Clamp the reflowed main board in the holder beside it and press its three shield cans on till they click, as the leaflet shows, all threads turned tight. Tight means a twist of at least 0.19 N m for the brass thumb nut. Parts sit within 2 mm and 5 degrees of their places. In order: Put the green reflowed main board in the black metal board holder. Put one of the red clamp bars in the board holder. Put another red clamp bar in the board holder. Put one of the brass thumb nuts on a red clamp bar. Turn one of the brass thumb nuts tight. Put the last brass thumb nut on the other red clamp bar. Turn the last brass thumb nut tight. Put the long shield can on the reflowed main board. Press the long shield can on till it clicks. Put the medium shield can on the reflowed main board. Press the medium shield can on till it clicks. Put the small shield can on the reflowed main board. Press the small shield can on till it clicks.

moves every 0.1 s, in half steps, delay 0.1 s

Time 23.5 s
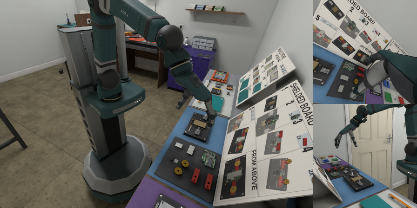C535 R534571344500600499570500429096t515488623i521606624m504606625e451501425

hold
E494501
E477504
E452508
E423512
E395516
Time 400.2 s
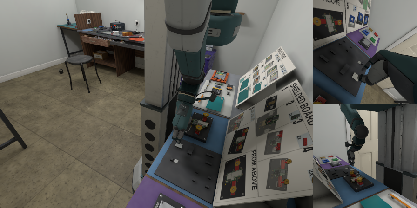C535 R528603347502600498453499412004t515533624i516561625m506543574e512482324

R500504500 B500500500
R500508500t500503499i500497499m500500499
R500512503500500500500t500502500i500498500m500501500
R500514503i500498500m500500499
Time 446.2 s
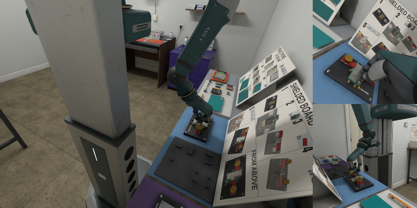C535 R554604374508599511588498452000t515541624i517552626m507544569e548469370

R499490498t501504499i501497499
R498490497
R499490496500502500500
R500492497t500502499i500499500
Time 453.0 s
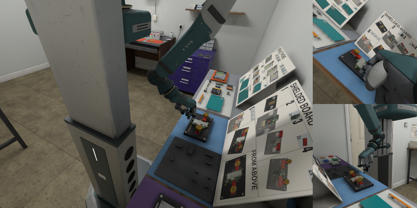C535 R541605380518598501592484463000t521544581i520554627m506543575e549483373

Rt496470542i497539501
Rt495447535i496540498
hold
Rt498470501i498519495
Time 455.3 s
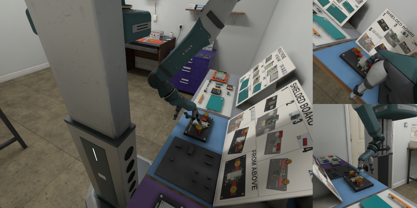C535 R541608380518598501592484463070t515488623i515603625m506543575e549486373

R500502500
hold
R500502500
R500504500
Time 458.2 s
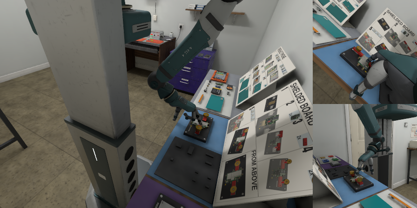C535 R541609380518598501592484463072t515488623i515606623m506543575e549487372

R500500500
hold
hold
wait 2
R500502500501502502500
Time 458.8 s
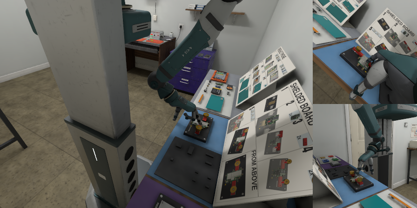C535 R541609379518598501591484463072t515488623i515606624m506543575e549487372

R500502500503502500500
R501502502504504499500
R501502502504504499500
R501502502504504499500i500498500
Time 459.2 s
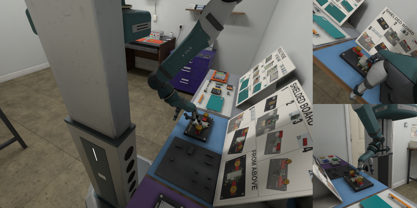C535 R541609380518598502591484461072t515488623i515606624m506543575e549487372

hold
R500502500504504499500
R500502500504504499500
R500500500504504499500
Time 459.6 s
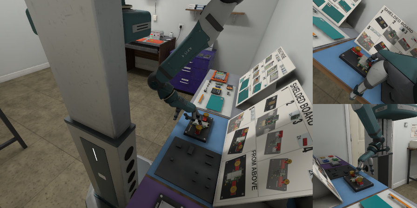C535 R542610380520598505589484458072t515488623i516606623m506543575e549488372

R501500502i499497501
R501500502502502499500
R500502500i499495501
Ri500494502
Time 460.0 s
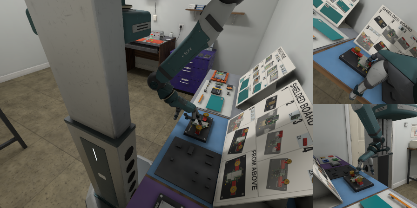C535 R542610380521598506588484456071t515488623i515605623m506543575e549488372

Ri500493502
Ri500492502
Ri500491502
Ri500490503
Ri500490503
Ri500489503
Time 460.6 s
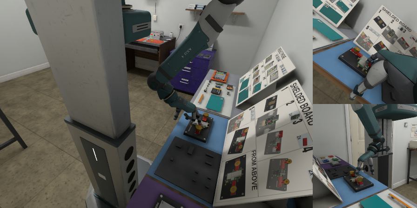C535 R542609380521598505588483456070t515488623i515602625m506543575e549488372

Ri500488502
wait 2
Ri500487503
hold
R497504502
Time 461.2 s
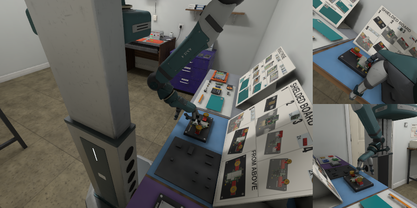C535 R542609380522597505588483456068t515488623i515599626m506543575e549488372

Ri500491501
R497504502i500492501
R497500502i501493501
R498496501
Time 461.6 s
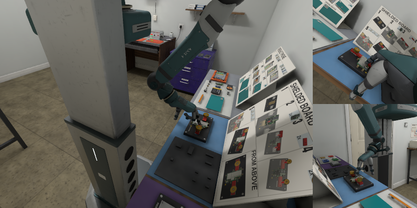C535 R542609380522597505588483456068t515488623i515599625m506543575e549488372

R498494501
R500492500
R503492500
R503492500i500504500
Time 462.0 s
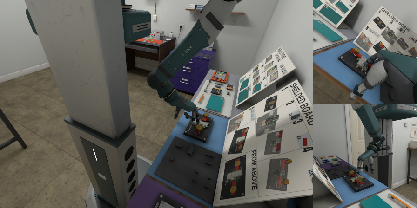C535 R542608380520598506588484456065t515488623i516592627m506543575e549486372

Ri499511498
R500498500i499512497
hold
hold
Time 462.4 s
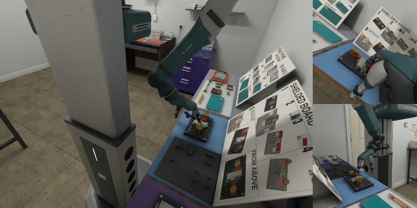C535 R542607380520598506588484456070t515488623i515603625m506543575e549485372

hold
Rt500511501i500493501
R502498499501500502500t500516501i500488501
Rt500515501i500486501
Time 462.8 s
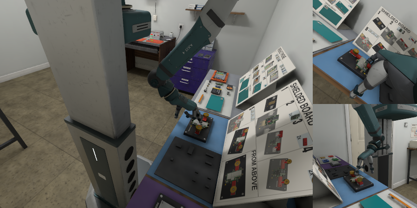C535 R542607380520598506588484456063t515494624i515600625m506543575e549485372

R503496498502502503500t500512500i500488500
R505494496t500513500i500487500
R506494498501500504500t500513500i500488500
R506494498501500504500t500506500
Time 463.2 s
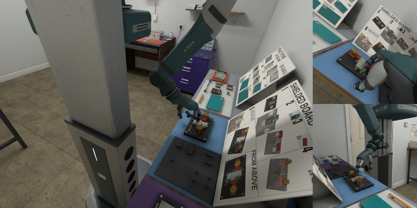C535 R543606379518598507588487455034t515513625i515581625m506543575e549482372

R506494498502502503500t500503500m500500499
R506494498502502503500t500502500i500496500m500501500
R508496497501500504500i500496500
R508498497501500504500t500499500i500499500
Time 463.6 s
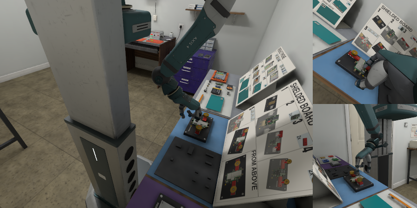C535 R544605379515599508589490455028t515517625i515576625m506544574e549478372

R508500497t500504499i500495499m500500499
R508500497501502502500t500500499i500499500m500499500
R508498497502502503500t500504500i500496500m500500499
R508498497t500500501i500501500m500500501
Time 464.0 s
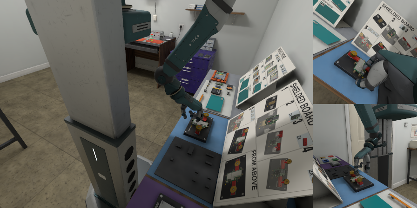C535 R546604378513599509588492454025t515518624i515574625m506543574e549476372

R508500497501500504500t500504500i500496499m500500499
R508498497t499500500i500501500m500500501
R508498497501502502500t499500500
R506500495502502503500t500499500
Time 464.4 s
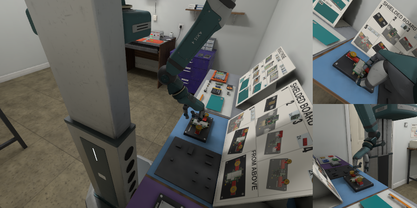C535 R547604378512599510588494453023t515520624i515573625m506543574e549474371

R508500497
R508498497501500502500
R508498497502500503500
R508498497502502503500
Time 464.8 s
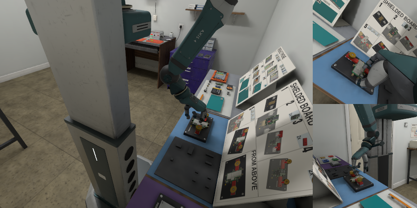C535 R549604377509599511588497452024t515520624i515574625m506543574e548471371

R508500497
R505502496501500502500
R502504499
R500504500
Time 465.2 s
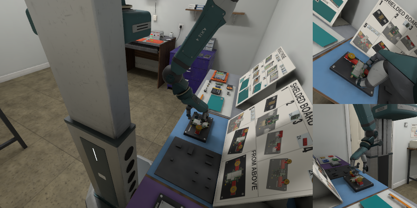C535 R550604376508599512588499452024t515520624i515574625m506543574e548471371

R500504500
hold
R500500500500500500500
R500500500
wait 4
R498502501
R498504501
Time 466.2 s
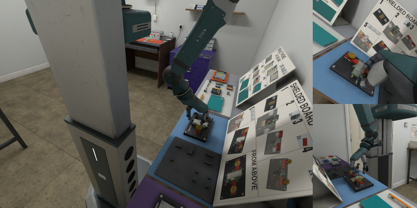C535 R550605376508599512588499452024t515520624i515574625m506543574e548471371

R498504501
R499504498
R499504498
hold
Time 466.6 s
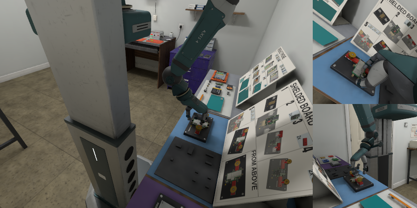C535 R550606376508599512588499452024t515520624i515574625m506543574e548472371

R498500501
hold
R498500501
R498500501
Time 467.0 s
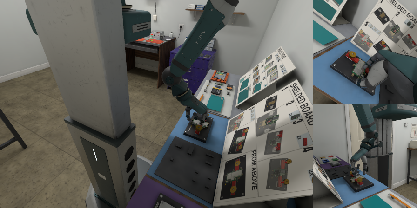C535 R549606377508599512588499452024t515520624i515574625m506543574e548473371

R497500502
hold
hold
hold
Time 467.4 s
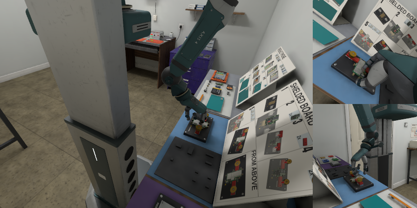C535 R549606377508599512588499452024t515520624i515574625m506543574e549473371

hold
hold
hold
hold
R498500501
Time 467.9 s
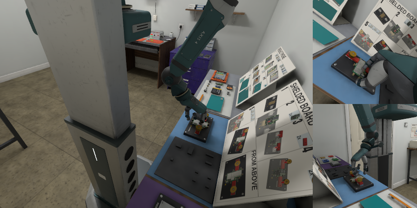C535 R549606377508599512588499452024t515520624i515574625m506543574e549473371

hold
hold
hold
hold
hold
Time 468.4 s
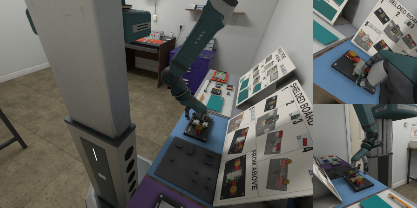C535 R549606377508599512588499452024t515520624i515574625m506543574e549473371

R498500501
hold
R498500501
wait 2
Ri499500500
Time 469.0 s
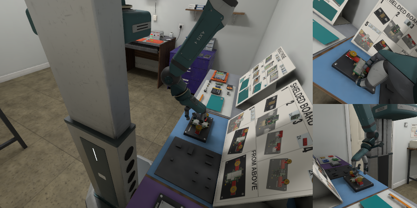C535 R549606377508599512588499452024t515520624i515574625m506543574e549473371

hold
hold
hold
hold
R502500499
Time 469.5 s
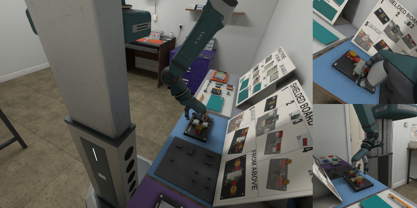C535 R549606377508599512588499452024t515520624i515574625m506543574e549473371

hold
R503500498
R503500498
R503500498
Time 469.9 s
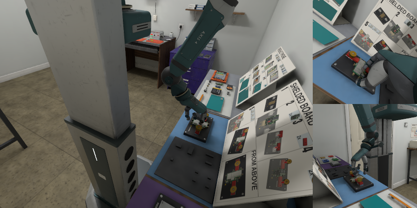C535 R549606377508599512588499452024t515520624i515574625m506543574e548473371

hold
R500502500
hold
R500502500
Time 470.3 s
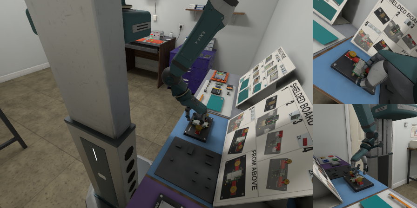C535 R549606377508599512588499452024t515520624i515574625m506543574e548473371

hold
hold
R498500501i501500500
hold
R497500502
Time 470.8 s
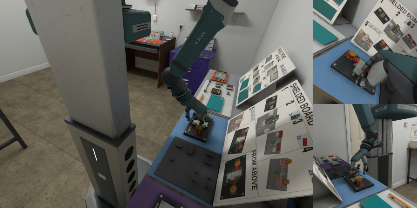C535 R549607377508599512588499452024t515520624i515575625m506543574e549473371

hold
hold
hold
Ri499499500
hold
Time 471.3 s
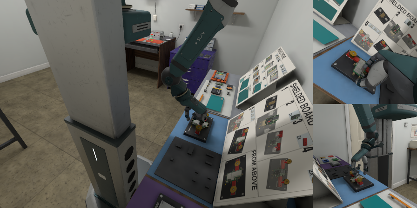C535 R549607377508599512588499452025t515520624i516575625m506543574e549473371

hold
Ri500498500
hold
hold
R498502501i500498500
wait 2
Ri500497500
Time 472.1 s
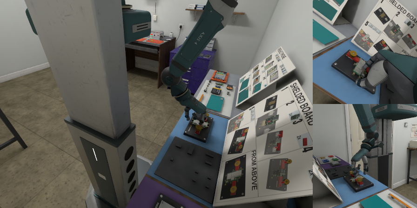C535 R549607377508599512588498452025t515520624i515575626m506543574e549473371

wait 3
R500500500i500497499
hold
R501498502
hold
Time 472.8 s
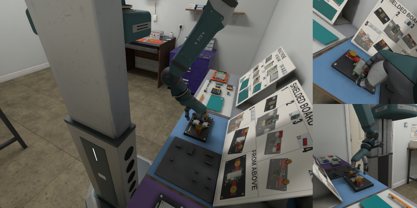C535 R549606377508599512588498452024t515520624i515574625m506543574e549473371

R500496500i501497500
R502492499
R503492500i501498500
R503494500i500501500
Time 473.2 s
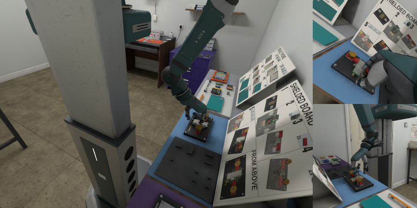C535 R549605377508599512588499452023t515520624i516572625m506543574e548472371

R506496498i499502500
R509496496
R511498494
R511498494
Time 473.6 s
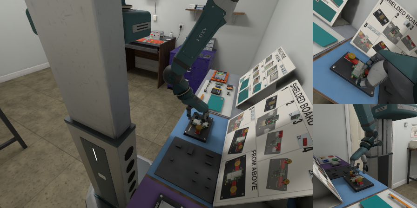C535 R551605376508599512588499452024t515520624i515574625m506543574e548470371

R511498494
R509498496
R506498498
hold
